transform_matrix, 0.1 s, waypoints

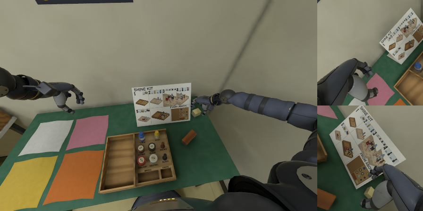R 527 -367 185, 0 0 -100, 90 44 0, 66, tips 15 7 125, 24 87 126, 6 87 125, -10 40 66, -22 39 59. L 486 245 422, 0 0 -100, -94 34 0, 36, tips 15 -21 125, 24 -72 125, 6 -72 126, -10 -40 66, -21 -39 59. Base. Head -12 49. Camera 126 -17 762, 65 -14 -75, -21 -98 0
right matrix: -0.438 0.899 0.003 0.527 0.899 0.438 0.001 -0.367 -0.001 0.003 -1.000 0.185; gripper: 0.066; thumb: 0.015 0.007 0.125; index: 0.024 0.087 0.126; middle: 0.006 0.087 0.125; ring: -0.010 0.040 0.066; little: -0.022 0.039 0.059
left matrix: -0.340 -0.941 -0.003 0.486 -0.941 0.340 0.004 0.245 -0.002 0.004 -1.000 0.422; gripper: 0.036; thumb: 0.015 -0.021 0.125; index: 0.024 -0.072 0.125; middle: 0.006 -0.072 0.126; ring: -0.010 -0.040 0.066; little: -0.021 -0.039 0.059
base: 0.000 0.000 0.000
head: -0.213 0.849

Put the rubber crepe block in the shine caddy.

right matrix: -0.380 0.925 0.001 0.552 0.925 0.380 0.000 -0.391 0.000 0.001 -1.000 0.161; gripper: 0.065; little: -0.021 0.039 0.059
left matrix: -0.340 -0.941 -0.004 0.487 -0.941 0.340 0.004 0.245 -0.002 0.005 -1.000 0.422; gripper: 0.037; thumb: 0.015 -0.020 0.125
base: 0.000 0.000 -0.001
head: -0.221 0.846
